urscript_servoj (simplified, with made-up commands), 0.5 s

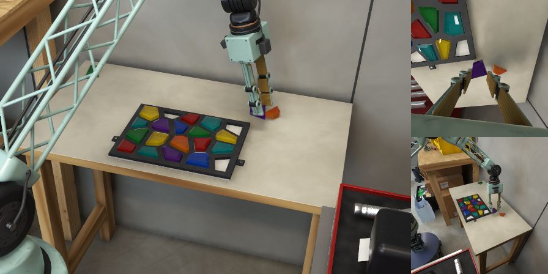R joints 17 53 80 -22 48 105, 893 -359 938, -5 -28 -96, 96 -28 3, 48. Torso joints 161. Camera -609 -572 1935, 77 20 -60, 27 -96 2
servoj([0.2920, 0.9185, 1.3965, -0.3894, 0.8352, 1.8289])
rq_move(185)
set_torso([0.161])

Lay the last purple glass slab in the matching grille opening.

servoj([0.2466, 0.9016, 1.5101, -0.3719, 0.8321, 2.0526])
rq_move(204)
